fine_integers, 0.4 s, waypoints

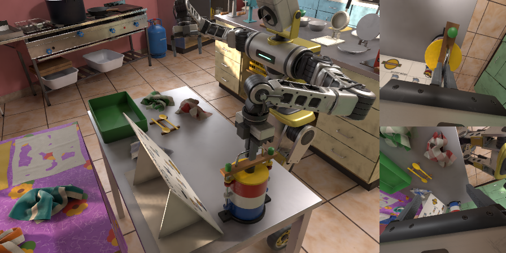R 332 -283 309, 11 41 -91, -97 26 0, 110. L 473 388 230, 0 0 -100, 2 100 0, 7. Base. Camera 904 879 757, -36 -75 -56, -89 46 -4
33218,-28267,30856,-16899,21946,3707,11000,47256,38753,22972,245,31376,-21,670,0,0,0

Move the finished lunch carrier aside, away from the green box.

33203,-28270,30892,-16899,21943,3701,11000,47237,38768,23561,246,31373,12,0,-9,0,1
